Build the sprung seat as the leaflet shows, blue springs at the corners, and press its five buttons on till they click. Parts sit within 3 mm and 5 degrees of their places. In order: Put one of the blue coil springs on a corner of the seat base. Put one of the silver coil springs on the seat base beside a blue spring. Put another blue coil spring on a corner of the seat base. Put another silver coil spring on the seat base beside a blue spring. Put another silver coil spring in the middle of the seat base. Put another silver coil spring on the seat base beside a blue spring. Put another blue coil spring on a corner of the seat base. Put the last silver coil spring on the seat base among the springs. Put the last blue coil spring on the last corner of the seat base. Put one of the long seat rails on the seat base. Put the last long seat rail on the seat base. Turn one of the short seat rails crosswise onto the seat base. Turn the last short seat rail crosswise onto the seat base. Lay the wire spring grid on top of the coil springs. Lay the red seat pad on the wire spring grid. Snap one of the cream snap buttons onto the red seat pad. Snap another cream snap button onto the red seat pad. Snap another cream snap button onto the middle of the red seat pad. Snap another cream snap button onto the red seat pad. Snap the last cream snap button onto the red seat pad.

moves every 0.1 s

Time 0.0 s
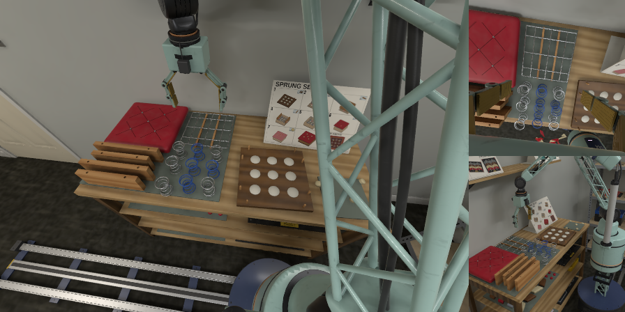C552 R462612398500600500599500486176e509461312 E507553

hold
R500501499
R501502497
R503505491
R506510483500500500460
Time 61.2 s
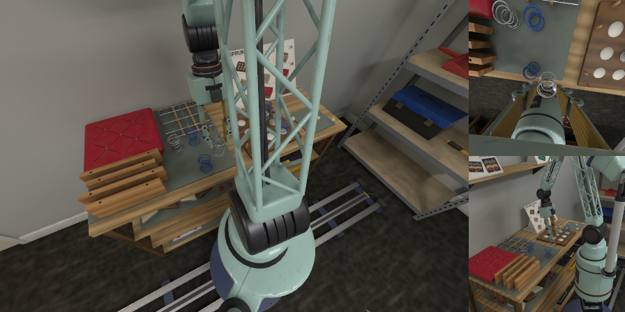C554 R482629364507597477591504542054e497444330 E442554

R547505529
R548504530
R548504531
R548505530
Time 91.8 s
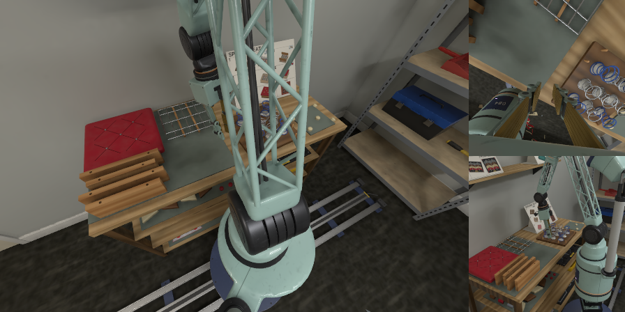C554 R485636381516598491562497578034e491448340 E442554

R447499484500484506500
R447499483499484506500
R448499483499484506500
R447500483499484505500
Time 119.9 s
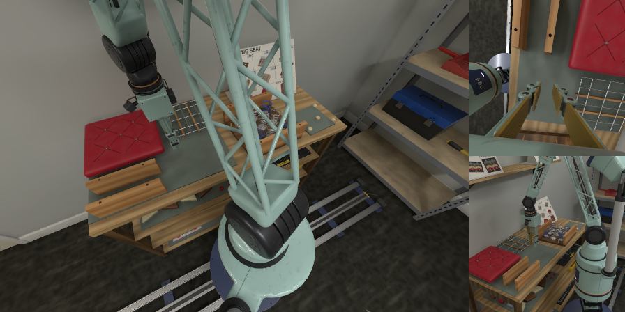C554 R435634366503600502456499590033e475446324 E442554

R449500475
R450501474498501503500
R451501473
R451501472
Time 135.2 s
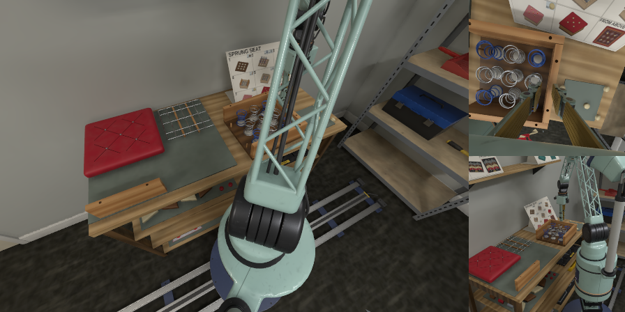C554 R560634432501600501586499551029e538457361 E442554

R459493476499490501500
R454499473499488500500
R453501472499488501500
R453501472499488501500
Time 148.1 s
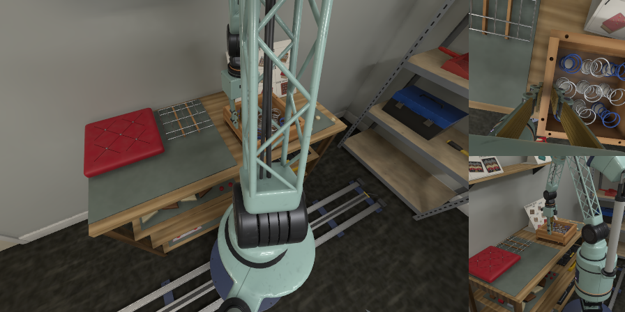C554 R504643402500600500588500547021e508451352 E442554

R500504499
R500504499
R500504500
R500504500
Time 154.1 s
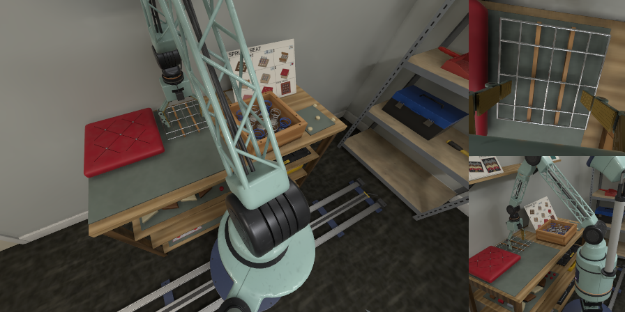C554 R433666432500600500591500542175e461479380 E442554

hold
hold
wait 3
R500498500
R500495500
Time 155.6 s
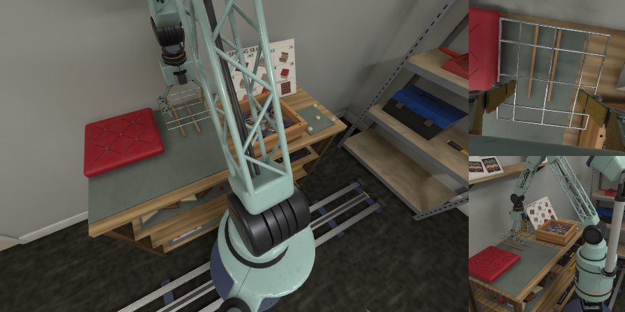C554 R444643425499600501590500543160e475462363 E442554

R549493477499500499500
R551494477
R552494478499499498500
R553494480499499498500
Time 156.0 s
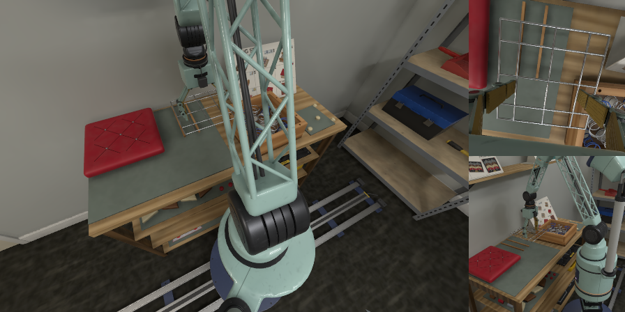C554 R462641417498600501590501544160e488456356 E442554

R554494485
R556494488499500498500
R556495491
R556494494499499497500
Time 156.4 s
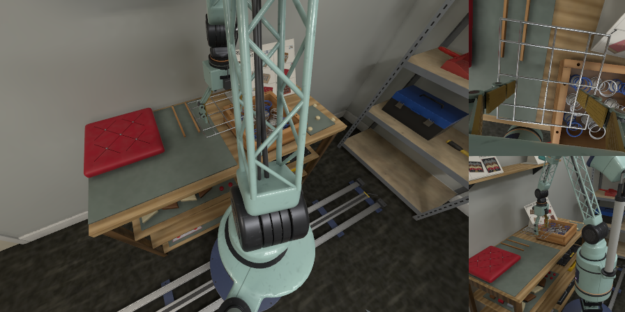C554 R488638409497600501589502545160e502451351 E442554

R557494498
R557494501
R557495504500500497500
R556495506
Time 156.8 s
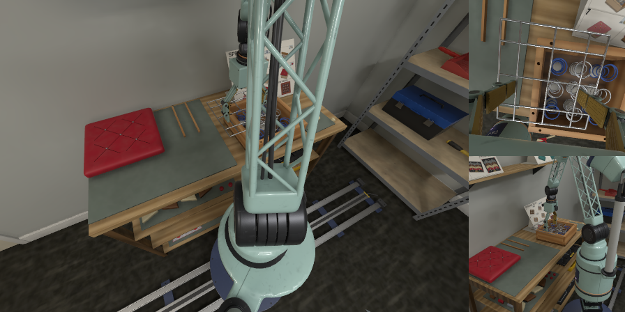C554 R513636409497600500589503546160e515450349 E442554

R554497507
R550499508500499497500
R540505508
R528511506
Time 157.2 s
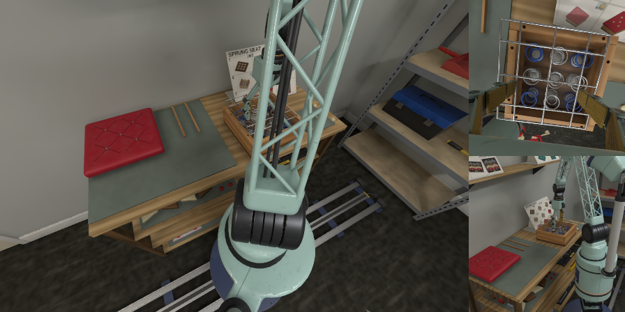C554 R532636412497600500588503548160e525451351 E442554

R516515504
R507514502
R502510501
R500504501
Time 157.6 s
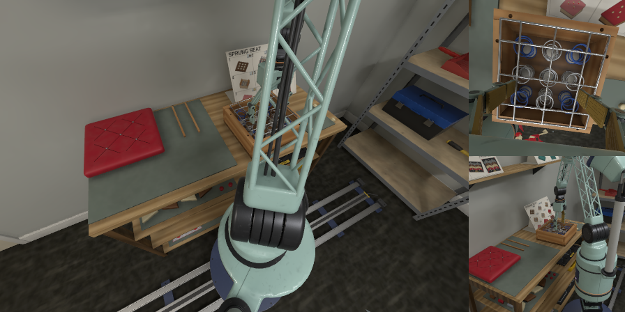C554 R538642412500600499588501547160e528454357 E442554

R500500500
hold
hold
hold
R500500500501500500500
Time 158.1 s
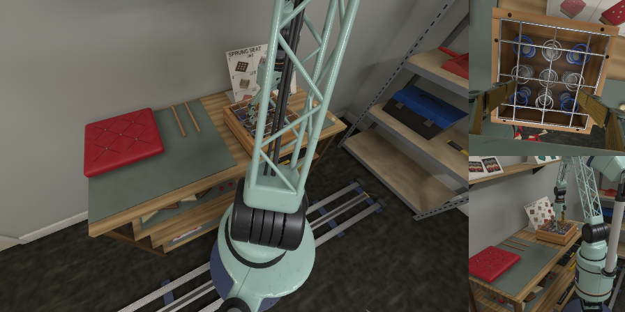C554 R538643413500600499588500547160e528454357 E442554

R500501500
R500502500
R500502500
R500503500
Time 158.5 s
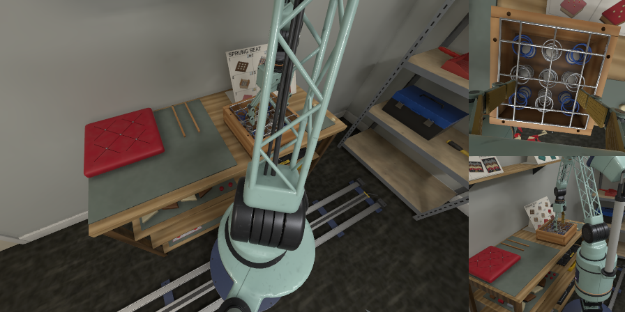C554 R538644413500600500588500547160e528455358 E442554

R499504500
R500505501
R500505500
R500505500
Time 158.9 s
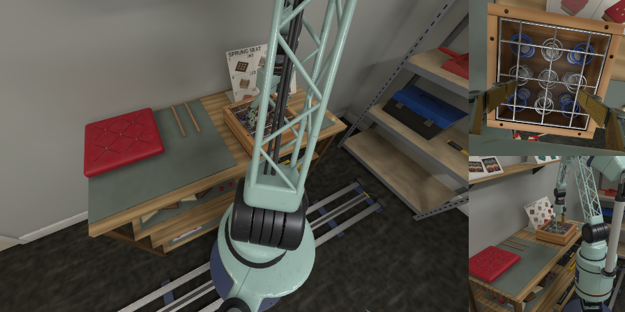C554 R538646413500600500588500547160e528456360 E442554

R500504500
R500504500
R500503500
hold
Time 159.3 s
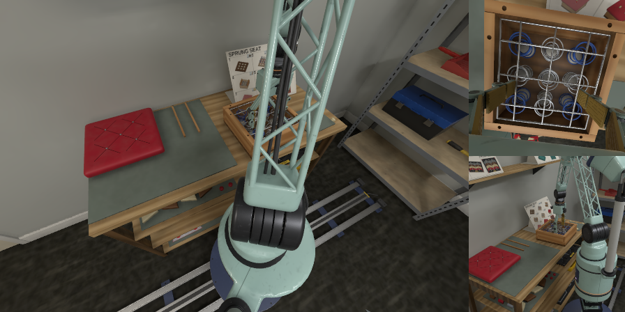C554 R538648413500600500588500547160e528457362 E442554

R500500500
hold
hold
R500500500500500500510
hold
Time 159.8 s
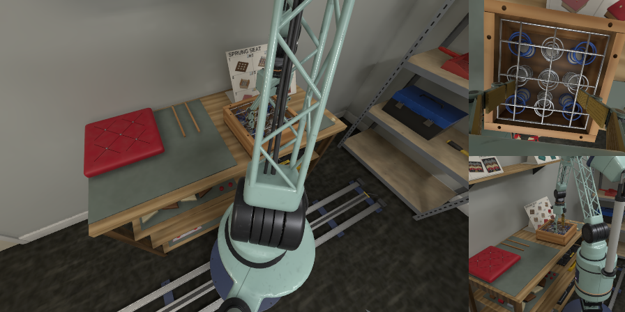C554 R538649413500600500588500547166e529457363 E442554

hold
hold
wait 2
R500497500
R499493500
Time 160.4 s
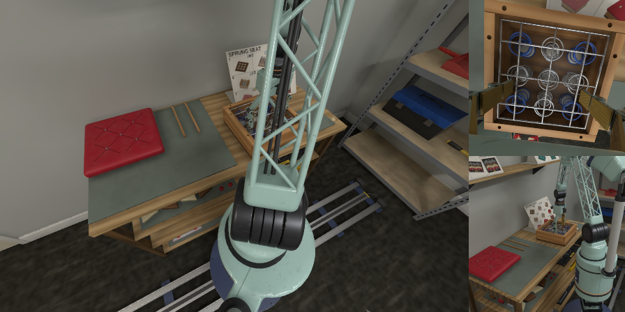C554 R538648413500600500588500547170e529457362 E442554

R497483500
R494475500500500500460
R483474497500500500460
R470480497500501500460
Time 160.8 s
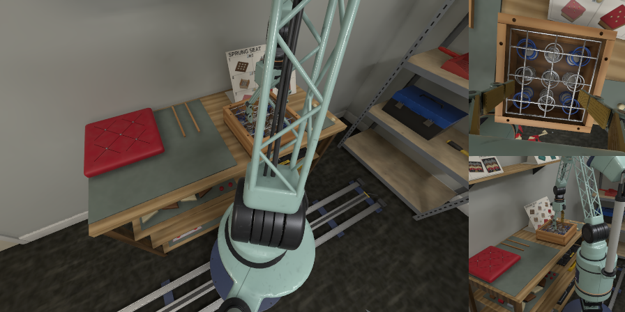C554 R534639413500600501588500547159e525452354 E442554

R456489496500501500460
R448496495499500501460
R444502494499500501460
R443503494499500502460
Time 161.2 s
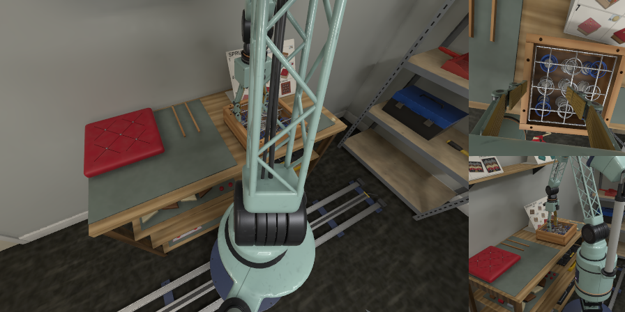C554 R513636411502600501589498546101e513450350 E442554

R443502494500500502460
R443502495500500503460
R442503494499500503460
R443503494499500503468
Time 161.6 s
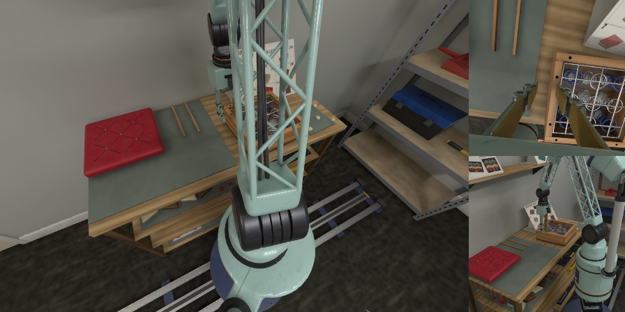C554 R489637409503600501589497546044e500451350 E442554

R442503494
R443502494
R443503495
R442503495499501503500
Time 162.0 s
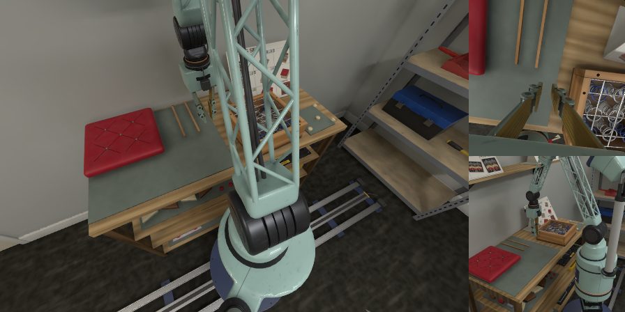C554 R465638407503600501589497546026e486453349 E442554

R442503494
R443503494
R443502494
R442502495
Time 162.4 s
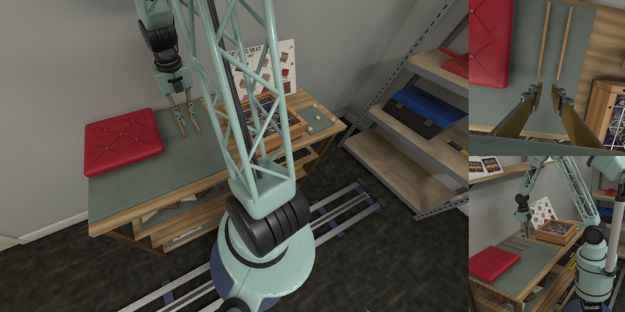C554 R441639405503600501589497545026e473456349 E442554

R442503494
R442503494500501503500
R443503494
R443503495
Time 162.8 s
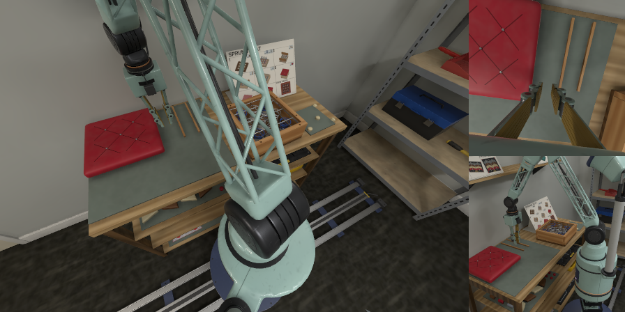C554 R416640403503600501590497544026e459460348 E442554

R443503495499500503500
R442503495
R442503495
R442503495
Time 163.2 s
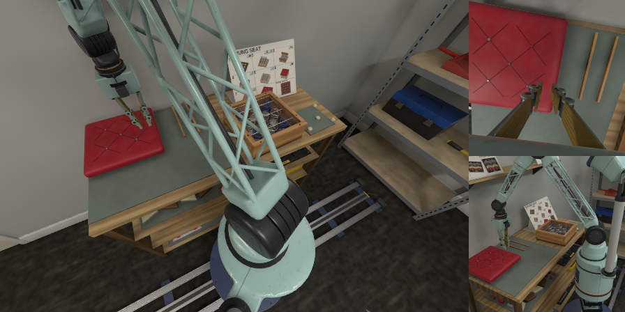C554 R392640401502600500590498543026e446466348 E442554

R443503494
R444503494500501503500
R450506495
R458509497
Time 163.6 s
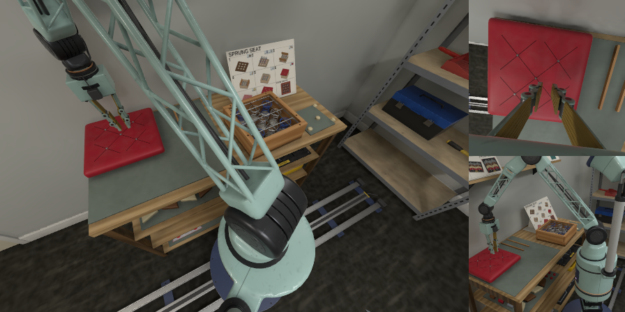C554 R371641399502600500591498542026e433473347 E442554

R472512498
R484512499
R494509500
R498505500
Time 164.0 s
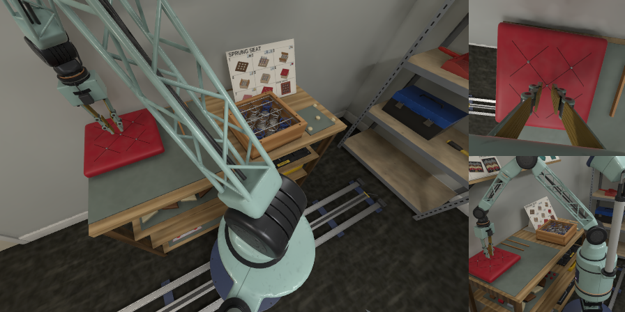C554 R360646398501600500591499542026e427478348 E442554

hold
hold
hold
R500501500
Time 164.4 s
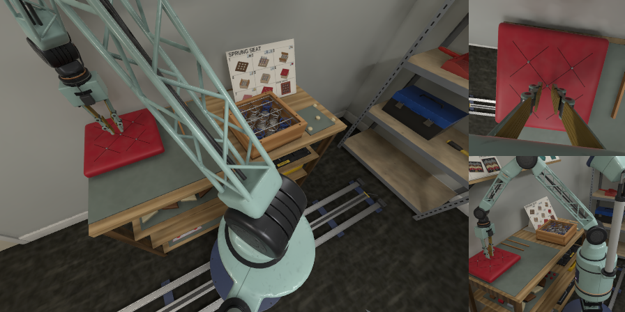C554 R360646398500600500590500543026e427478348 E442554

R500504501
R500508501
R500512501
R500515500
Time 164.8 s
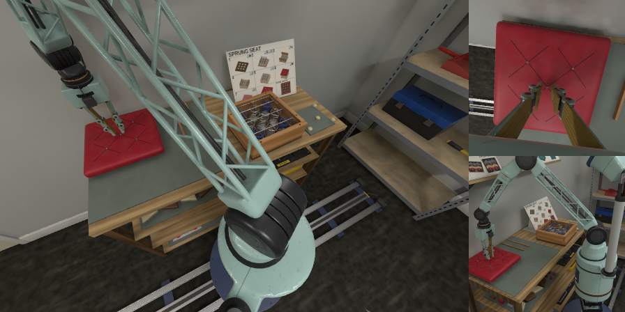C554 R360649399500600500591500543026e426479350 E442554

R501514500
R500510500500500500500
R500505500
R500505500500500500490
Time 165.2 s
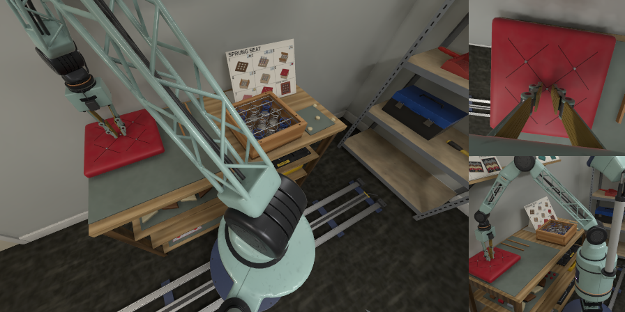C554 R360653399500600500590500543026e424481351 E442554

R500505500500500500490
R500505500500500500490
hold
R500505500500500500482
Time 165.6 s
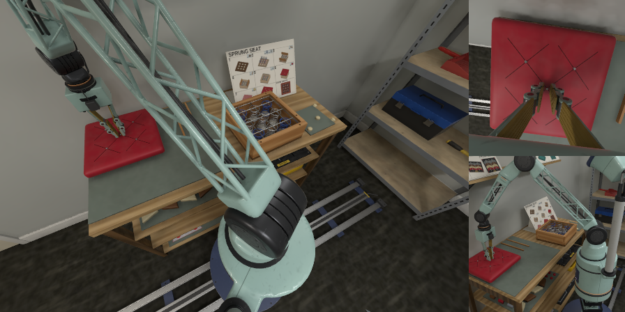C554 R360653399500600500590500543017e424481351 E442554

hold
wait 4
R499503500
R499501500
R500496500
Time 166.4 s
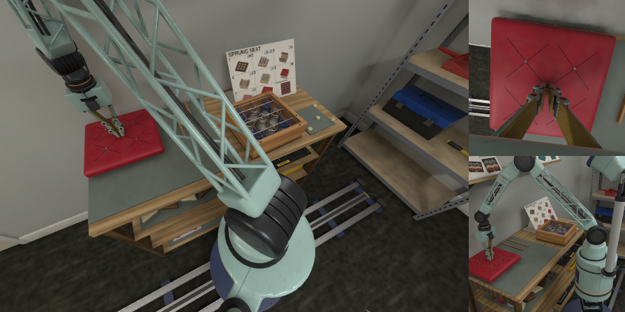C554 R361653399500600500591500543007e424481351 E442554

R500490500
R502480500
R504472499
R511468499
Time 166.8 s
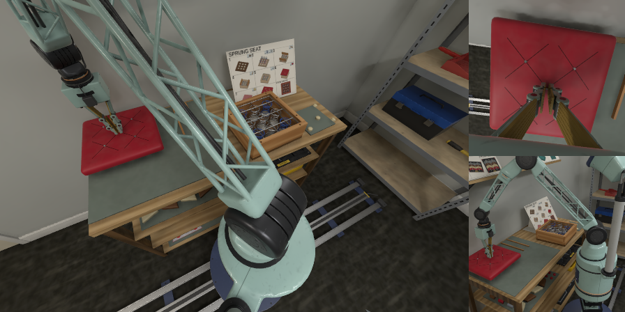C554 R362646398500600500590500543007e428477348 E442554

R518469499
R527473498
R534478497
R542483496
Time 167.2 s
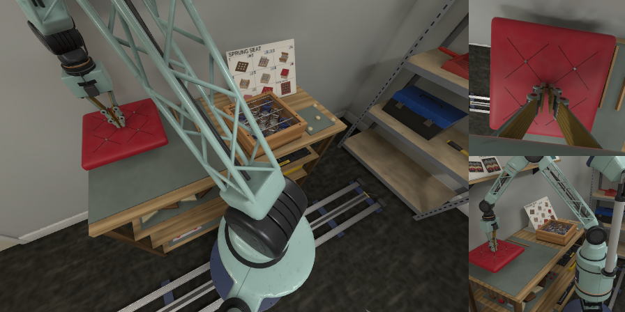C554 R372636397499600501590501543007e439468344 E442554

R547487496
R550491497499499498500
R552493497499499498500
R552493497
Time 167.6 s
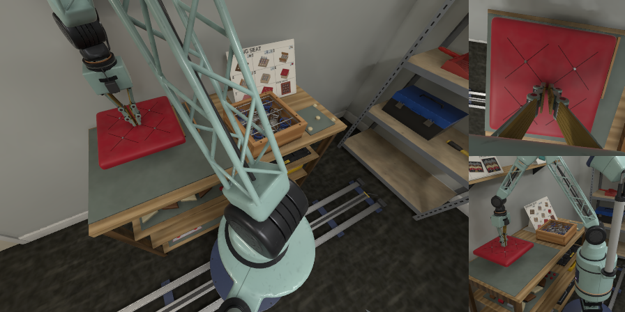C554 R393632396498600500590502544007e453460341 E442554

R553492497
R553492499
R553493500
R552493501500499498500
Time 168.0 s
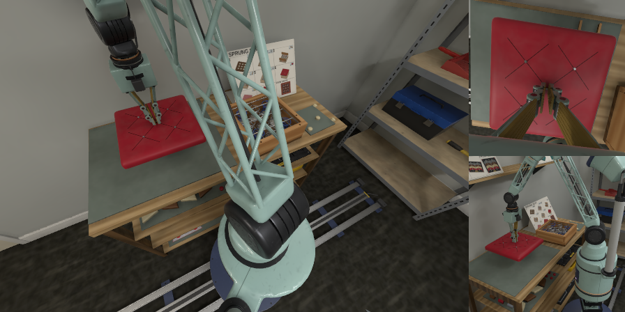C554 R416630395498600500590502544007e467453338 E442554

R552493501
R552493502
R552493504
R552492505499500497500
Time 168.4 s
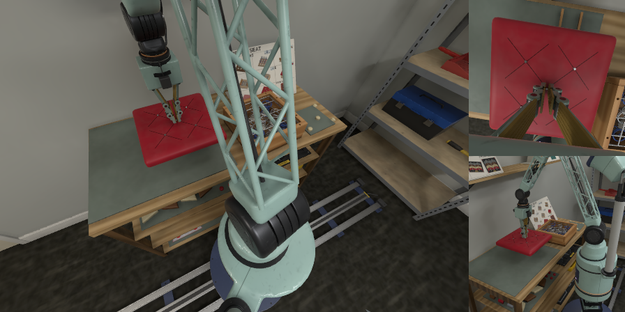C554 R438627395497600501590502544007e480448335 E442554

R553492506
R552493507500499497500
R552493508
R552493510
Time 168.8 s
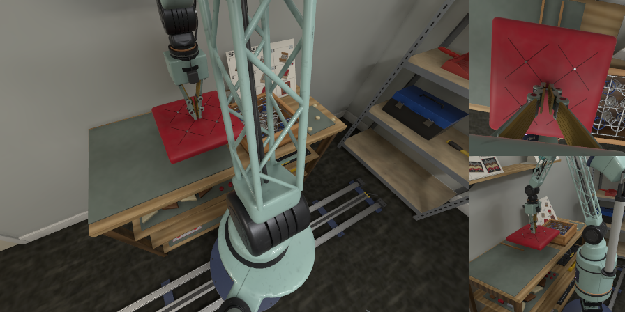C554 R461625398498600500589502545007e492446334 E442554

R552493511
R551493512
R551493513
R551493514501499497500
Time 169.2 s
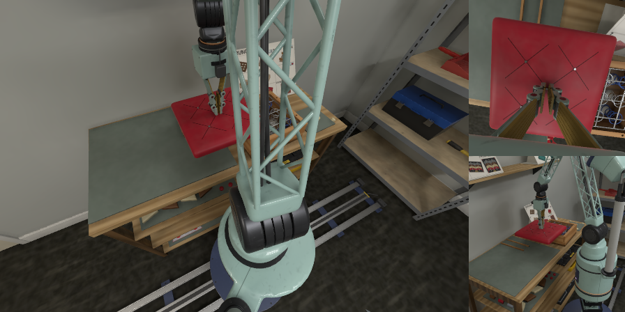C554 R483622402498600499589502546007e502444333 E442554

R551493515
R551493515
R551493516
R550493517
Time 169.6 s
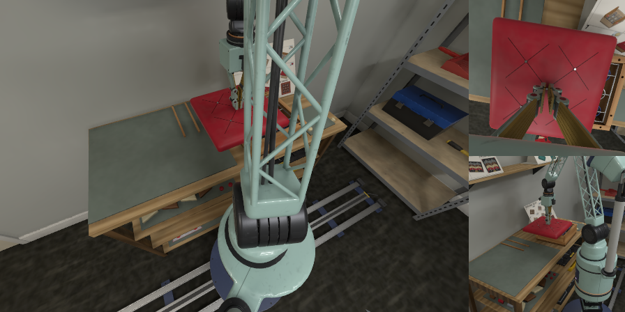C554 R505620408498600500589502546007e511444334 E442554

R549494517500499497500
R546496516
R542499516
R536503513
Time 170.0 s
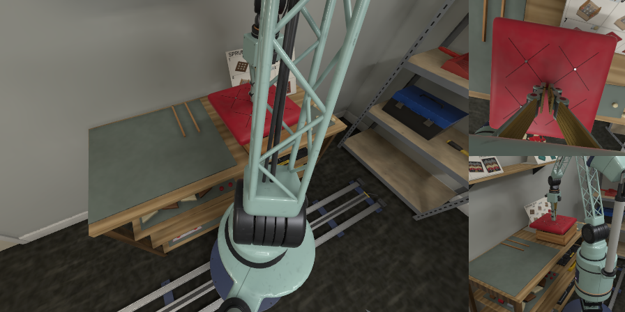C554 R524619415498600499588502547007e519445338 E442554

R529506511
R520508508
R513508505
R506508503
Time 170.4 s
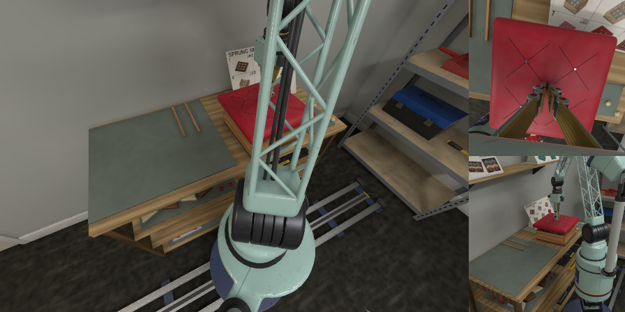C554 R534623418499600500588501547007e523448343 E442554

R502506502
R500503501
R500500500
hold
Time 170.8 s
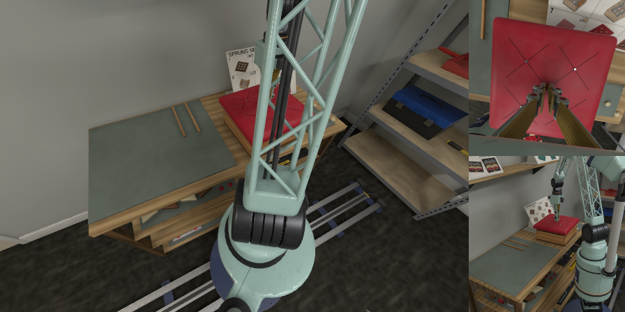C554 R534625418500600500588500547007e523448345 E442554

hold
R500499500
R500501500500499501500
R500502500
R501502500501499501500
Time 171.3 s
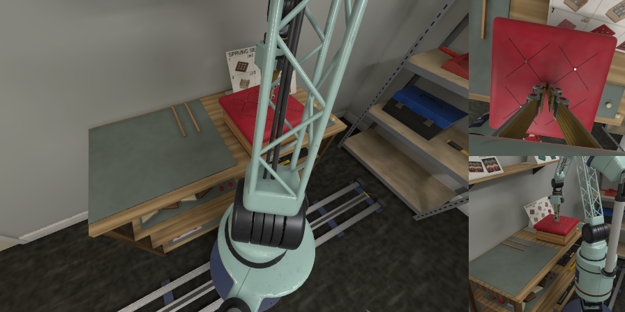C554 R534626418499600500588501548007e524449346 E442554

R501502500
R500503500
R500503500
R500503500
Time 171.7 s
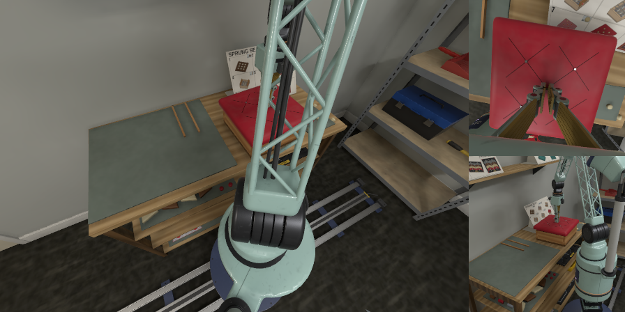C554 R535628418499600501587501548007e524449347 E442554

R500502500
R500502500
R500502500
R500503500
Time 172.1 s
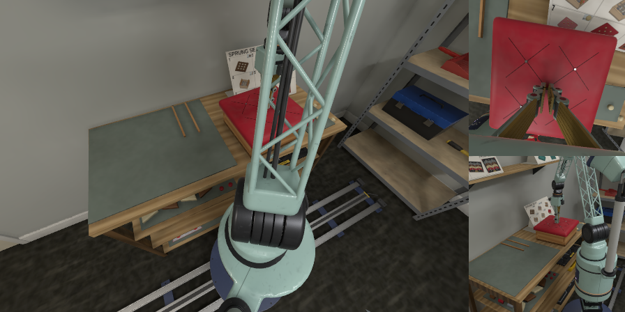C554 R535630418499600501587500549007e525450349 E442554

R500503500
R500502500
R500501500
hold
hold
R500498500
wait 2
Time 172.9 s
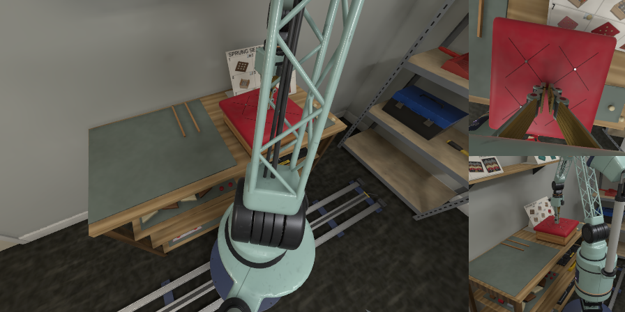C554 R535631418499600501587501549007e525451350 E442554

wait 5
R500500500500500500515
hold
hold
hold
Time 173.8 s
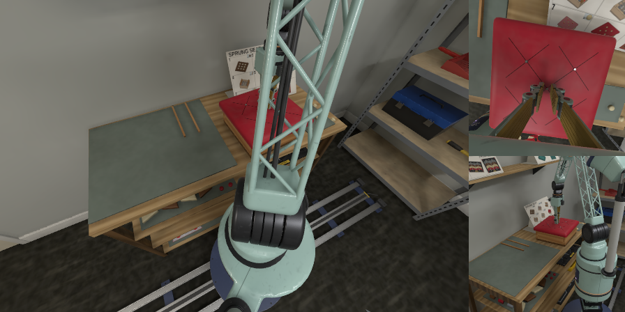C554 R535631418499600501587501548022e525450350 E442554

hold
hold
R500500500
R500496500
R501485500500499500500
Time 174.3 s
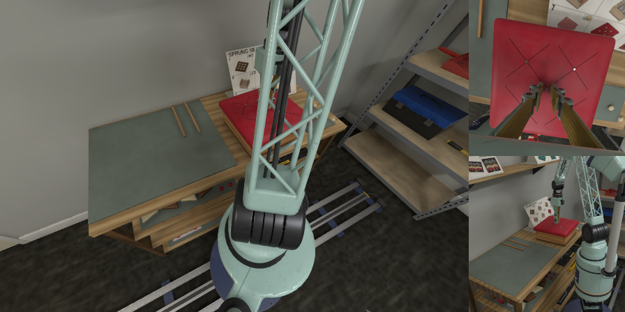C554 R535630418499600501587501549022e525450349 E442554

R503474500500498500500
R510472502500495500500
R518479504499491500518
R526491507499486500500
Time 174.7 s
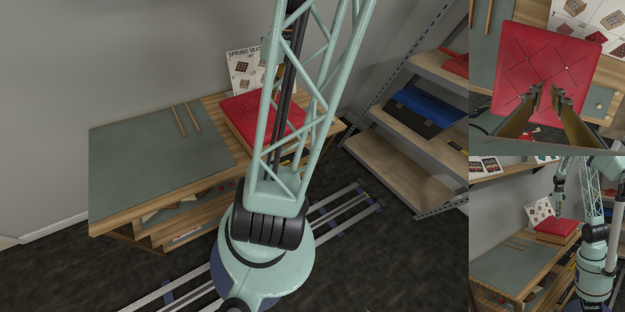C554 R540619420499600501582500557022e525447341 E442554

R532501508499483500500
R536508509500482500500
R536508509500481499500
R536508508500481499500
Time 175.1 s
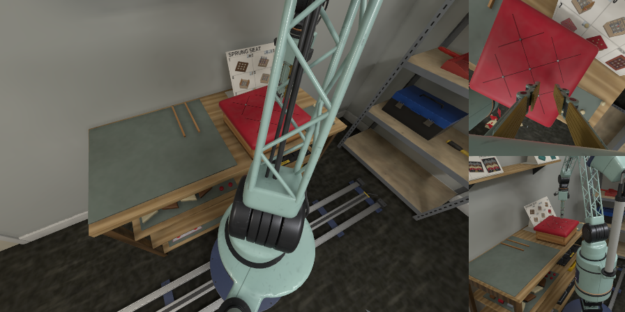C554 R555622423498600500563502578040e533450346 E442554

R536508509500481498500
R537508508501481498500
R536507509501480498500
R537508509501480498500
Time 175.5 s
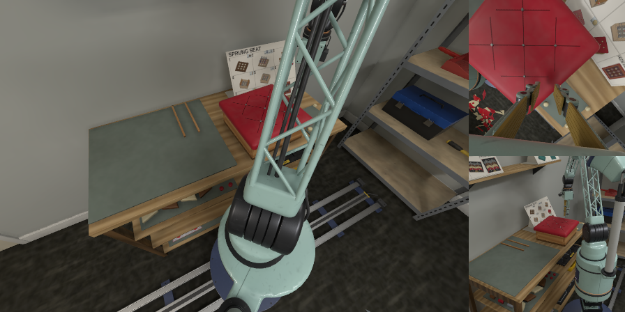C554 R569624426497600499541501591040e541453352 E442554

R537509509501481498500
R536508509501481498500
R536507509501481498500
R537508509501481498500
